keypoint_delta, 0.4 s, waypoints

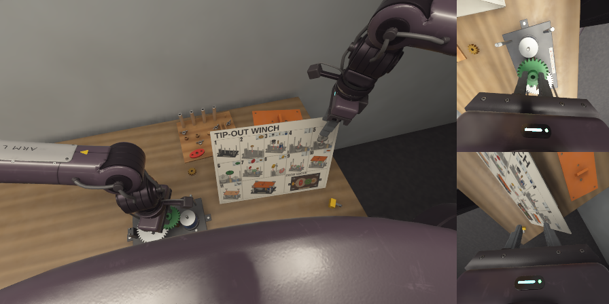R 268 440 338, 0 100 0, 36 0 93, 44. L -182 608 131, 0 100 0, -9 0 -100, 22. Base. Head -10 60. Camera 1613, 0 87 50, 100 0 0

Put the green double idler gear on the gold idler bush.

R500500500500500500500500500 L500507500502500521498500478 B500500500
